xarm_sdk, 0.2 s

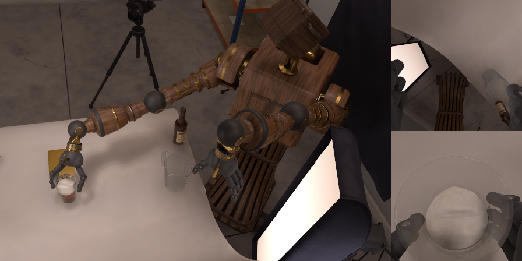R 773 -567 93, 67 25 -70, 34 -94 0, 80, tips 0 -52 145, 23 46 147, 0 46 147, -23 46 147. L 667 -5 477, 0 0 -100, 0 -100 0, 126, tips 0 76 145, 23 -74 147, 0 -74 147, -23 -74 147. Camera 1343 152 1468, -62 -24 -75, -48 87 13
right.set_servo_cartesian([772.5, -567.3, 93.1, -179.8, -45.3, 20.0])
right.set_gripper_position(539)
right.move_thumb(0.0, -51.8, 145.0)
right.move_index(23.0, 45.8, 146.7)
right.move_middle(0.0, 45.8, 146.7)
right.move_ring(-23.0, 45.8, 146.7)
left.set_servo_cartesian([667.0, -5.1, 476.6, -180.0, 0.1, 0.2])
left.set_gripper_position(850)
left.move_thumb(0.0, 75.8, 144.9)
left.move_index(23.0, -74.1, 146.5)
left.move_middle(0.0, -74.1, 146.5)
left.move_ring(-23.0, -74.1, 146.5)

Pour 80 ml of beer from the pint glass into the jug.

right.set_servo_cartesian([771.5, -568.8, 93.4, -179.8, -45.3, 19.9])
right.set_gripper_position(481)
right.move_thumb(0.0, -46.8, 145.0)
right.move_index(23.0, 40.8, 146.7)
right.move_middle(0.0, 40.8, 146.7)
right.move_ring(-23.0, 40.8, 146.7)
left.set_servo_cartesian([667.0, -5.6, 476.4, -180.0, 0.1, 0.1])
